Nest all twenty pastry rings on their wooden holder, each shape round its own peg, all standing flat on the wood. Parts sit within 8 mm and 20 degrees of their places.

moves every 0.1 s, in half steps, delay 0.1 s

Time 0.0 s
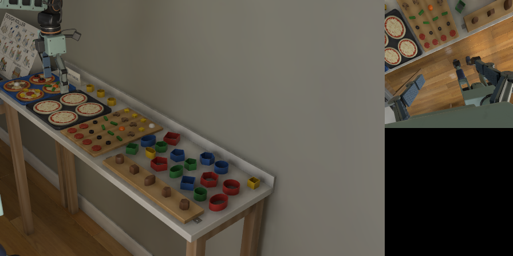C529 R394674631500600500557500418138e357588552

hold
B502502500
B507506500
B514512500
B521518500
B528523500
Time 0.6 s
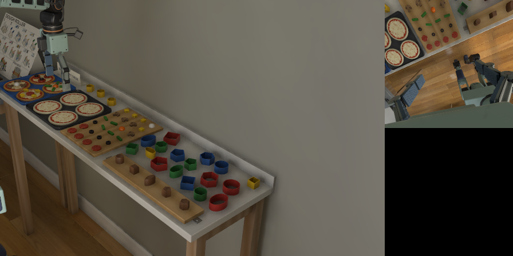C529 R396674636500600500557500418138e358588556

B533527500
B537531500
B539534499
B540535499
B541535500
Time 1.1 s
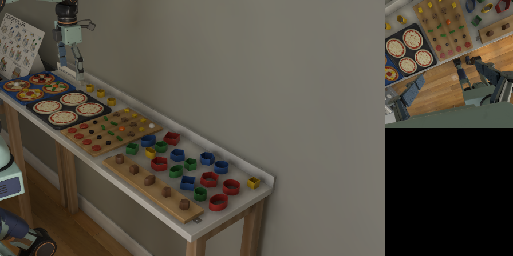C529 R402674660500600500556500417138e365588579

B540534500
B537532500
B534529500
B530525500
B524520500
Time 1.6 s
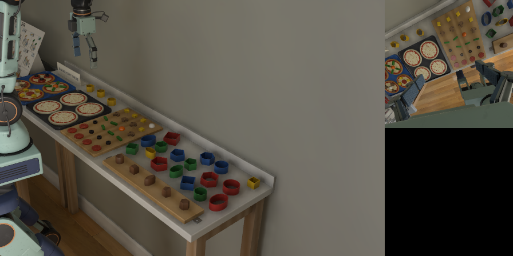C529 R409674687500600500557500417138e372588607

B518515500
B511509500
hold
hold
hold
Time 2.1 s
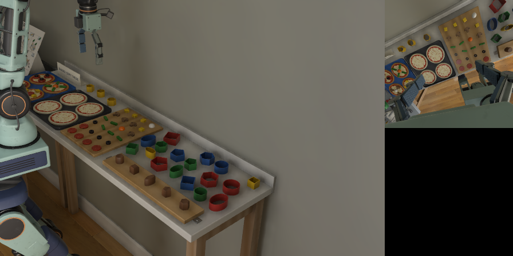C529 R412674696500600500556499417138e375588618

hold
hold
hold
R499508512500498500460
R500518526500496500460
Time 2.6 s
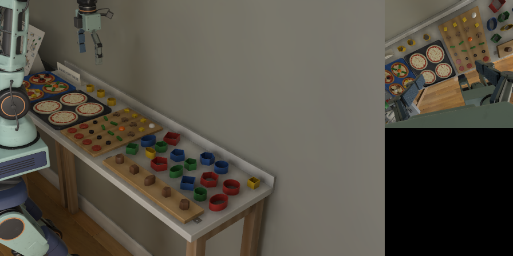C529 R412674695500600500557500418138e375588617

R500532546500496500460
R498542564500496500460
R500548572500494500460
R498550572502494500460
R498550572502494500460
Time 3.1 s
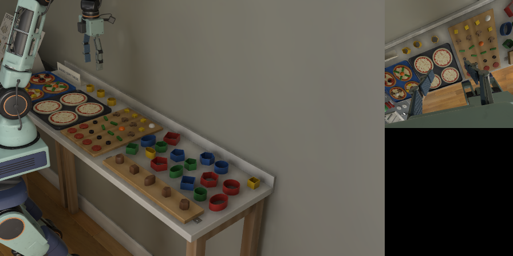C529 R411684711500600499561499420083e388592628

R498548572502494500471
R499554574502494500500
R499558574502494500500
R498564572502494500500
R498570572
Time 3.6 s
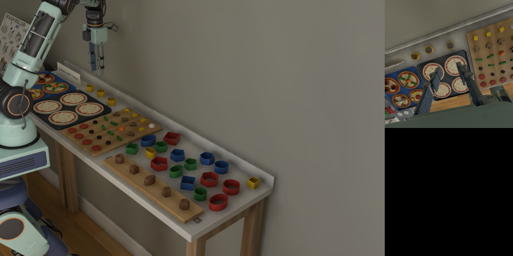C529 R411700731500600499565499424047e399604646

R500574572502496500500
R500576572502494500500
R500572570502494498500
R500564564502494498500
R500546546
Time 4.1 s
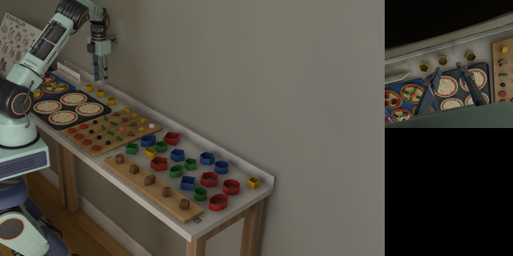C529 R411720751500600499569499427047e403622666

R500526526504496500500
R501508510
hold
hold
hold
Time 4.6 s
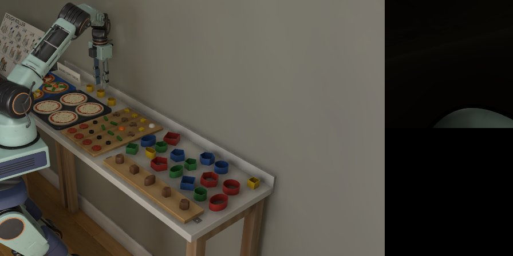C529 R411725756500600500570500429047e403629672

hold
hold
R496514496e506504501
R493530491e508506501
R497538494e506510505
R500536498e505514509
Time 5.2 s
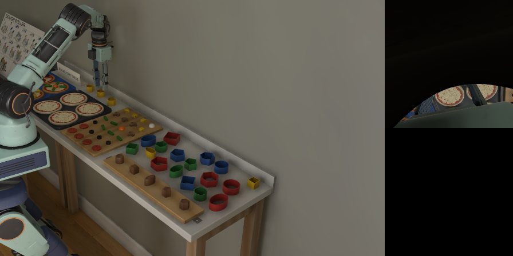C529 R410728755500600500570500429047e404630672

R500530500e505514509
R500520500
R500510500
hold
hold
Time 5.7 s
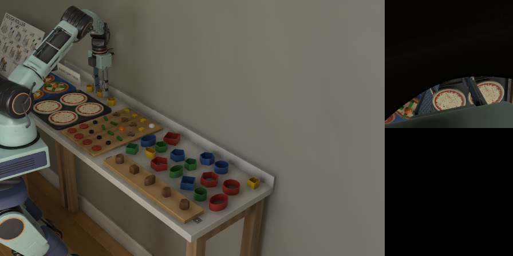C529 R410735755500600500570500429047e405632673

R500500500498500500484
hold
hold
hold
hold
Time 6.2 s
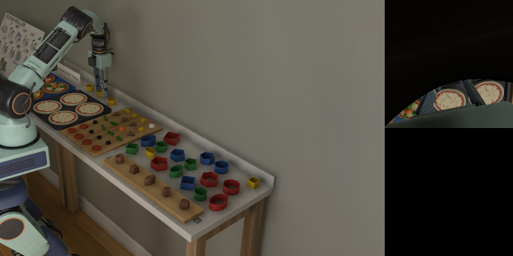C529 R410735755500600499570500429035e405633674

R500500500500500500494
hold
hold
R500476500
R500452498
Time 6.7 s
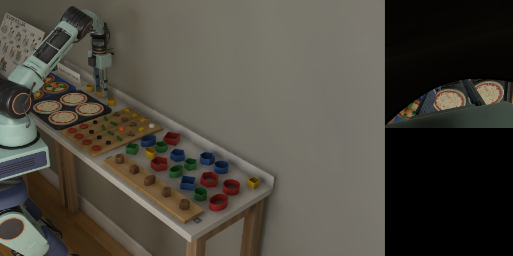C529 R410735755500600499570500429035e405633674

R503444484
R509452467
R517456439500500500500
R523458418
R524464408
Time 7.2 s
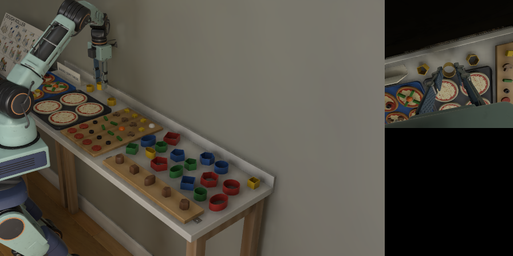C529 R412722747500600500570500429035e405622665

R527470404
R527476404e503448424
R527480404e499454426
R527486406e490460431
R524492408e486464434
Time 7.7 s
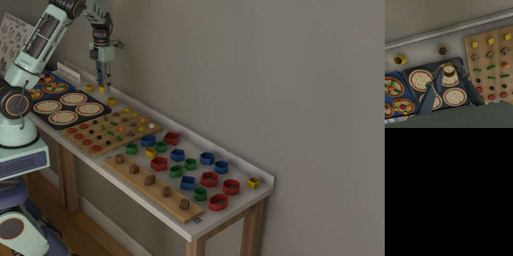C529 R419714721500600501570500429035e405605643

R527498406498500500500
R527500406
R527500406
R527500406
R527500406
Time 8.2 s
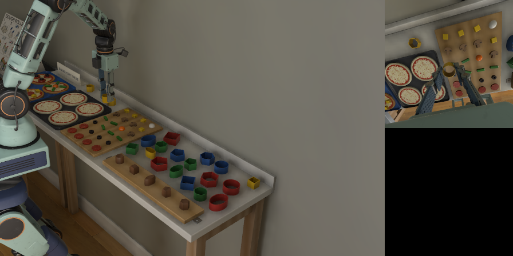C529 R426713695500600501570500429035e399596626

R529500406
R529500404
R527500404
R527500406
R527500406
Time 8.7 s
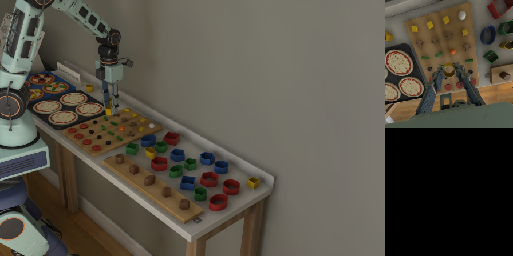C529 R434713669500600501570501429035e389590614

R527500404
R527500404
R527500406
R527502406
R527506406498500498500
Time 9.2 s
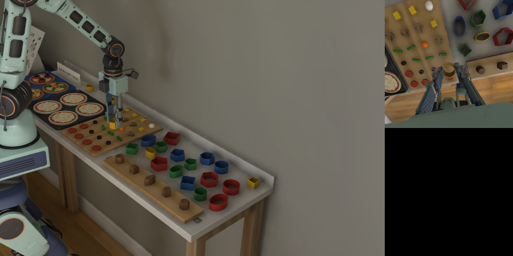C529 R441713642499600501570501429035e381588609

R527514406
R526526410
R523536418
R517536441e533510473
R509528467
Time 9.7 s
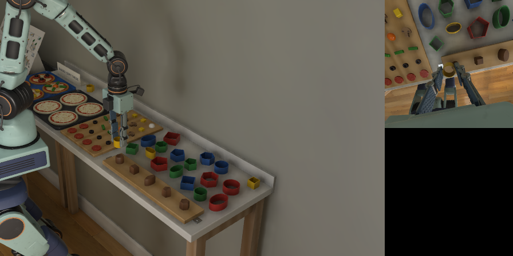C529 R448719617500600501570501429035e385589604

R503514488
R500504498
R500500500500500500500
hold
hold
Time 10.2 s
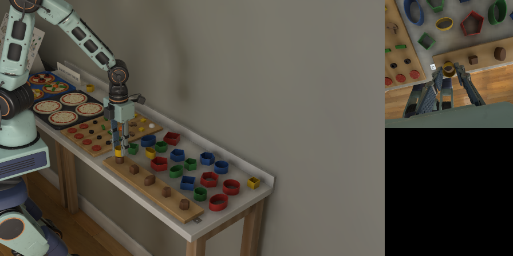C529 R449723613500600500570500429035e388590601

R498502502
R496504504
R496506504
R498508502
R500516500
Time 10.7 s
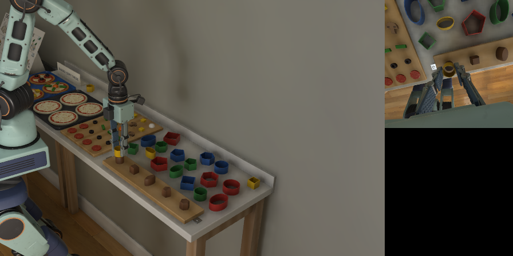C529 R448723613500600500570500429035e388590601

R500522500
R500524502
R500524500
R500520500
R502514500
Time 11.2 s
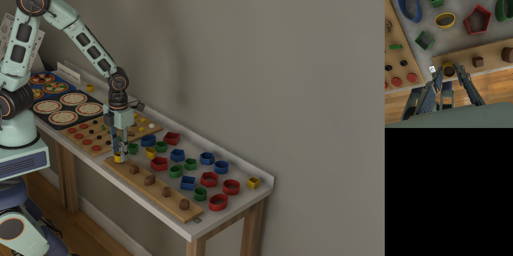C529 R448730613500600500570500429035e393592600

hold
hold
hold
R500500500500500500510
R500500500500500500506
hold
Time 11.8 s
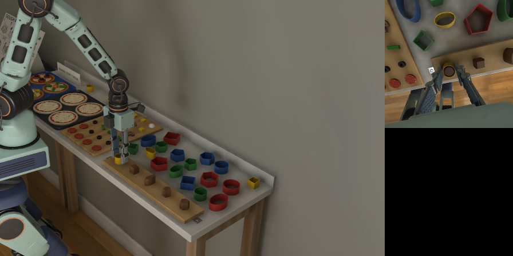C529 R448731613500600500570500429038e395592599

hold
R500488500
R500466500
R497452508
R494454524500496500500
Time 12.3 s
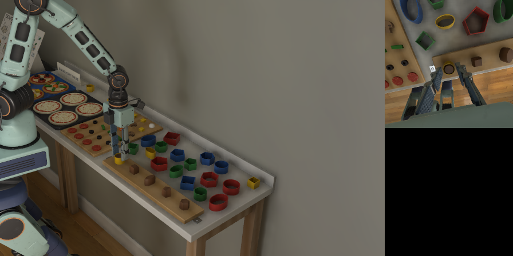C529 R448726614500600500570500429041e392591600

R490462549500494500504
R485470579500494502500
R481478599500492502500
R480486607500490500500
R479494605502492500500
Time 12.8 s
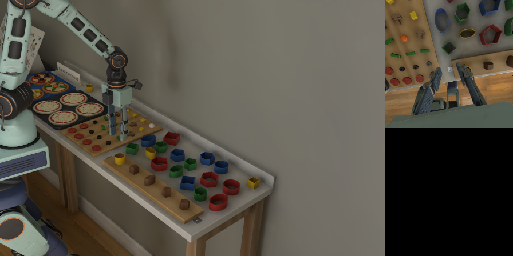C529 R445717633500600499575499433045e384589606

R479498603502492502500
R481500603502492500500
R479502603502492500500
R479500605502492500500
R481500605502492500500e544518528
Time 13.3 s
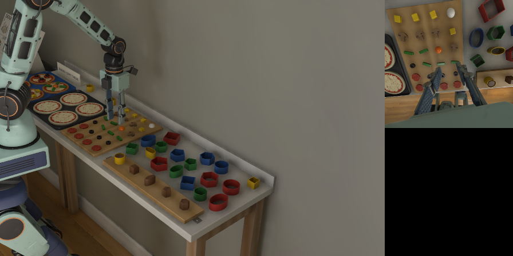C529 R439716662500600500580500439045e390591612

R481500605502492500500
R479500603502492500500
R479500605502492500500
R479500605502492500500
R479500605502492500500
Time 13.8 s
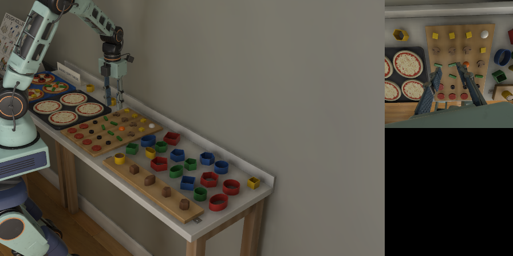C529 R433716691500600500584500446045e402597623

R479500605502492500500
R481502603502492500500
R481506603502492500500
R479518603502492500500
R479532597500492500500e519556574
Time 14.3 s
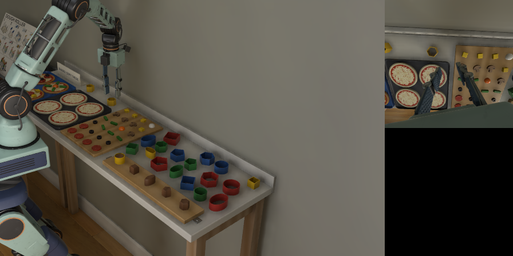C529 R428717719500600500588500452045e409607641

R485538577500494498500e517552562
R491534551502494498500e509536539
R496522524
hold
hold
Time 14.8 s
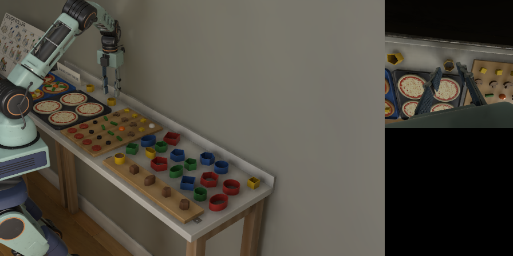C529 R425725734500600499590499457045e412619656

R500500500
hold
R500508500
R502520498502498502500
R502530500
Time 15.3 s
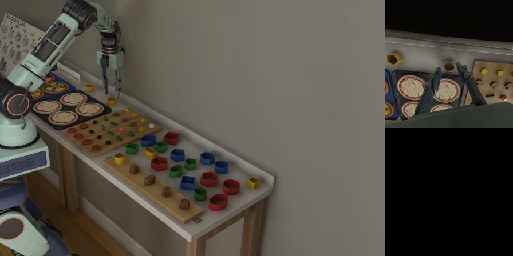C529 R425727734500600500590500457045e412619656

R500536500500500500500
R498532500
R500522498
R502512498
R500506500
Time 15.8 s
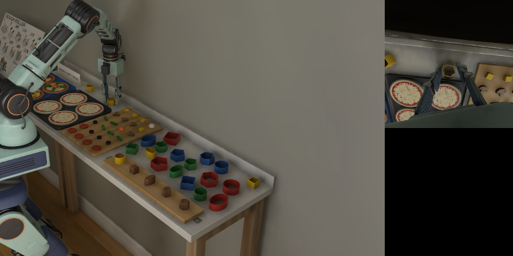C529 R425734734500600500590500457045e414622658

hold
hold
R500500500500500500484
hold
hold
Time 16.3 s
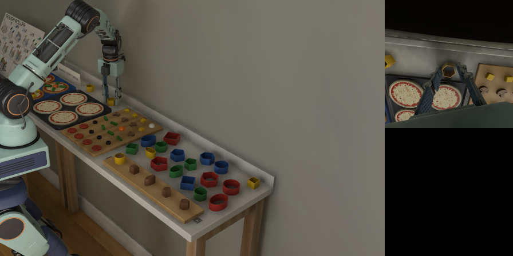C529 R425735734500600500590500457040e414622658

hold
hold
hold
R500500500500500500494
hold
hold
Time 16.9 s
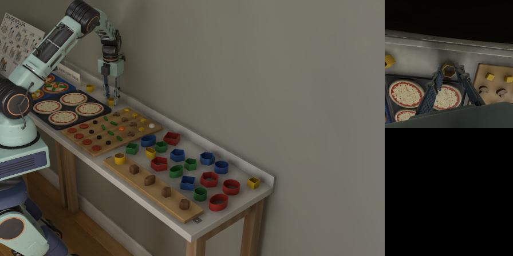C529 R425735734500600500590500457033e414622658

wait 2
R500476500
R500452498
R507444487
R515452467500498500500
R527458440
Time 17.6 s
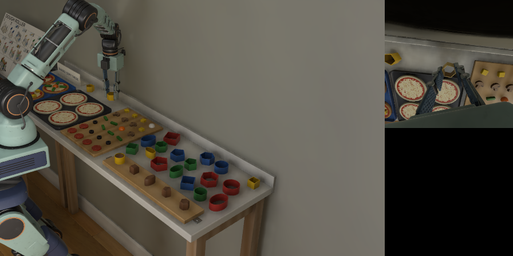C529 R425727733500600501590500457033e412618655

R535460419
R542464407498498500500
R543468405e498464428
R541474405498498502500e496468427
R543480405
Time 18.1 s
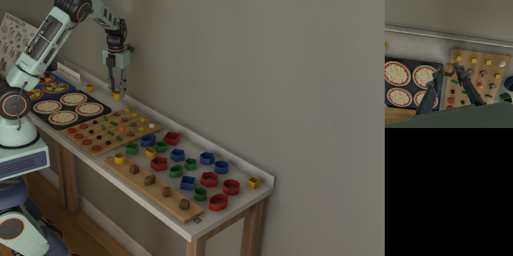C529 R435716712500600501591500459033e411606636

R542488407498498500500
R542494407498496500500
R543496405
R543498405
R542500407498498500500
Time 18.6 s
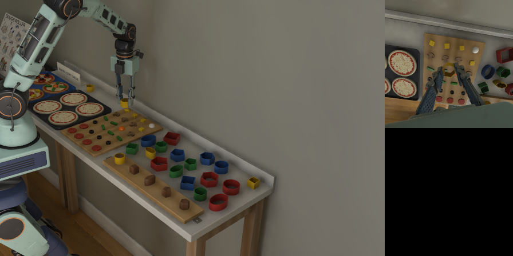C529 R447713685500600501592501461033e407599620

R542500407
R542500407500498500500
R540500407e494494457
R543500405498498498500
R542502407
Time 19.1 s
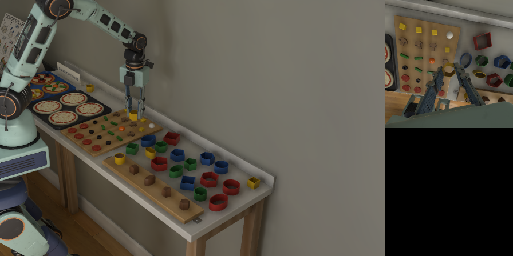C529 R458713659499600501593501462033e404596608

R542500407498498500500
R542500407
R543500405500498500500
R542500407
R543500405498498500500
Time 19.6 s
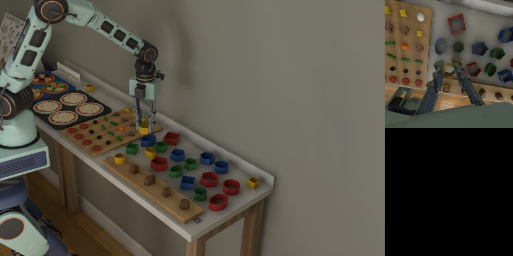C529 R468713636499600501593501464033e404596599

R543500405498496498500e512512461
R543500405
R540500407
R542500407500498500500
R542500407
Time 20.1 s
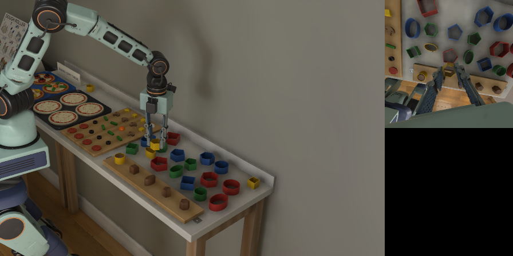C529 R481713607500600501594500466033e407600588

R542500407498498500500
R543500405498498498500
R542500407
R540502407500498498500
R543506405e526540456
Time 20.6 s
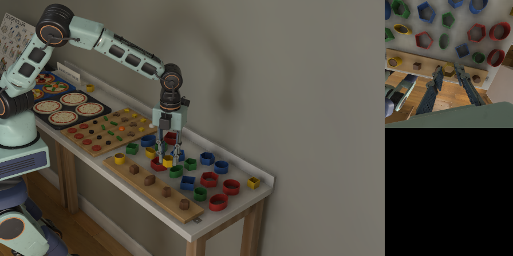C529 R493713581500600501595501468033e413607578

R542514407498498500500e530546457
R540528411498498500500e532552461
R537538419
R527536442498498498500
R515528467498498498500
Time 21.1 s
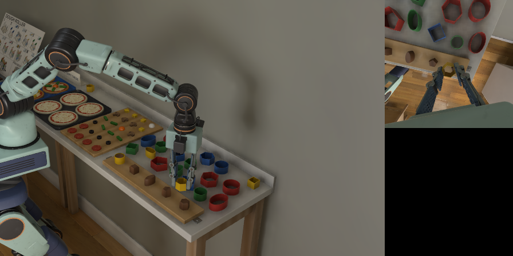C529 R504718557499600501595501470033e422620566

R505514486
hold
R500500500
hold
hold
R498504502
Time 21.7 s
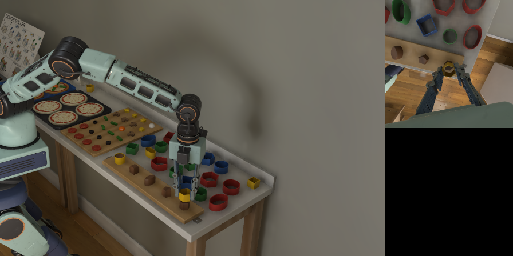C529 R506722552500600500596500471033e423624564

R498508502
R498516500
R500524500
R500528500
R500528500
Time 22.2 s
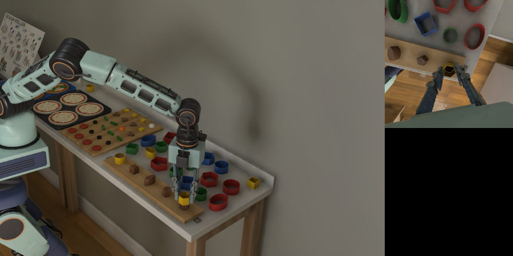C529 R505727552500600500596500471033e424625564

R500524500
R500516500
R500508500
hold
hold
R500502500500500500510
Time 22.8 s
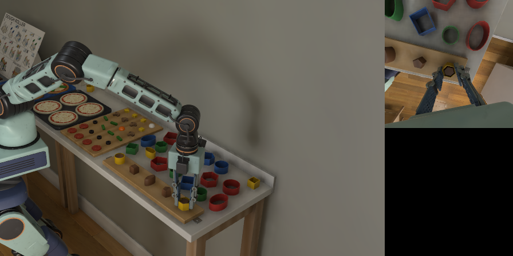C529 R505731552500600500596500471033e425627563

R500502500500500500506
hold
hold
R500486500
R500464500
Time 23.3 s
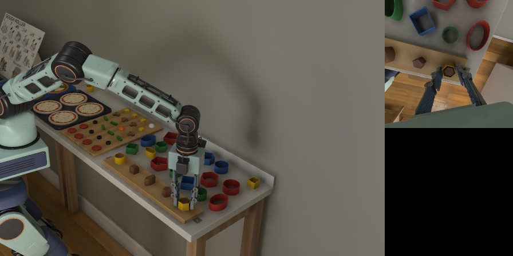C529 R505731552500600500596500471039e425627563

R504458504500494500500
R511472515500486500500
R523486532500478500515
R535492553500474500500
R544496564500470500500
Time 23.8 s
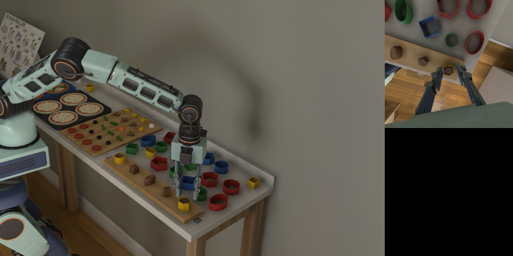C529 R508724556500600500598500480040e425625566

R542506564500470500500
R536514551500474500500
R523514532500478500500
R511508515500486500500
hold
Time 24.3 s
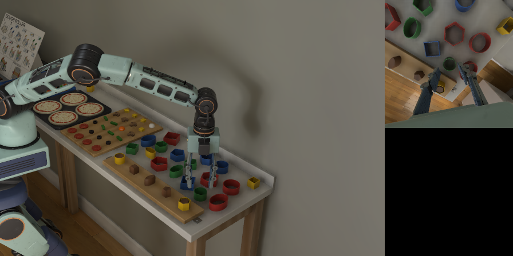C529 R518725570499600500600501506054e434631572

R500500500
hold
hold
hold
R500514500500500498500
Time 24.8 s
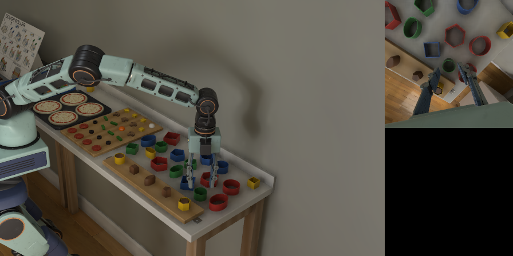C529 R518726571499600500600501508054e434632572

R498528500
R498536500
R500534500
R500526500
R500518500
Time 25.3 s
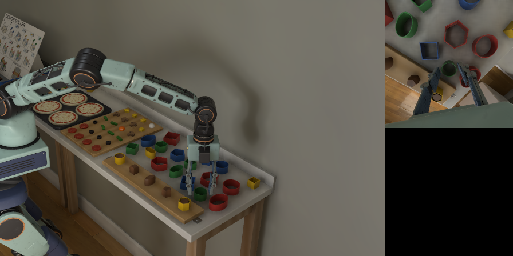C529 R518733571500600500600500508054e435634571

R500510500
hold
hold
R500500500500500500484
hold
hold
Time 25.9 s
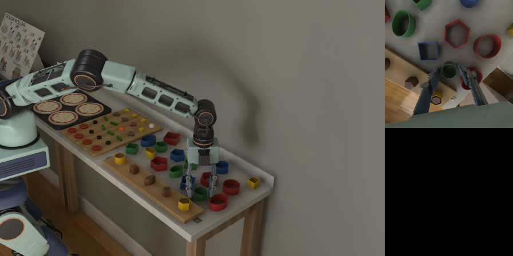C529 R518735571500600500600500508053e435635571

hold
hold
hold
R500500500500500500494
hold
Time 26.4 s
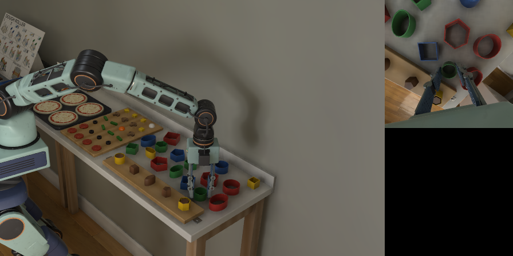C529 R518735571500600500600500508042e435635571

hold
R500476500e495494493
R498452500
R487446507500504500500
R472454520500510500500
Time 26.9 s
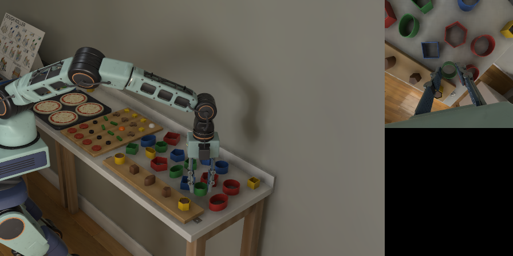C529 R517728571501600500600499508042e434633570

R449460534500514500500
R426464544502514502500
R415470551502514502500
R415476553500516502500
R415486553500516502500
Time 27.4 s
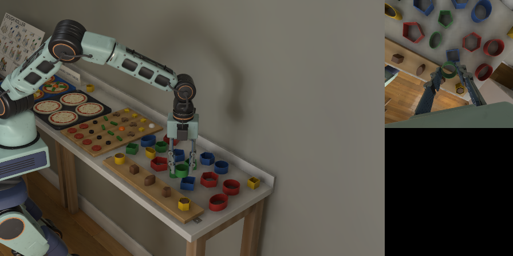C529 R500719582501600500600499495042e421615574

R417492553502516502500
R417496551502516502500
R415498551502516502500
R415500551500514502500
R415502551500514504500
